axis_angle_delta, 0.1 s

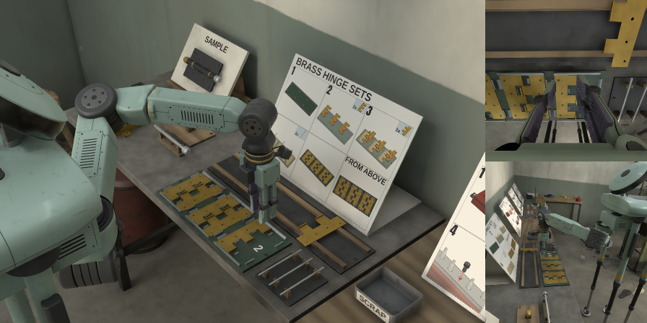R 643 -14 63, -1 0 -100, -3 -100 0, 36. Camera -57 -908 1025, 48 65 -59, 78 -62 -5

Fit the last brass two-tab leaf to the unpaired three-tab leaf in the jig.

position: 3.5 -4.4 0.0; rotation: -0.62 -0.60 -0.50 0.7
